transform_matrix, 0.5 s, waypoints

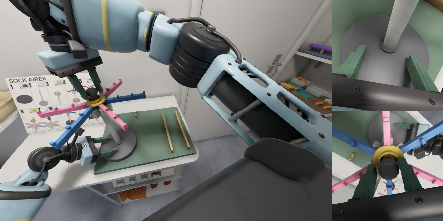R 538 45 335, 0 0 -100, -57 82 0, 38. L 529 78 60, 24 -79 -57, -96 -29 0, 70. Base. Head -26 43. Camera 176 -36 525, 66 -32 -68, -43 -90 0
right matrix: -0.821 -0.570 0.002 0.538 -0.570 0.821 0.004 0.045 -0.004 0.002 -1.000 0.335; gripper: 0.038
left matrix: 0.165 -0.957 0.238 0.529 -0.545 -0.289 -0.787 0.078 0.822 0.000 -0.570 0.060; gripper: 0.070
base: 0.000 0.000 0.000
head: -0.446 0.746

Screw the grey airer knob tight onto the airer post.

right matrix: -0.780 -0.625 0.002 0.539 -0.625 0.780 0.004 0.046 -0.004 0.002 -1.000 0.333; gripper: 0.023
left matrix: 0.166 -0.957 0.236 0.529 -0.552 -0.289 -0.782 0.077 0.817 0.000 -0.576 0.056
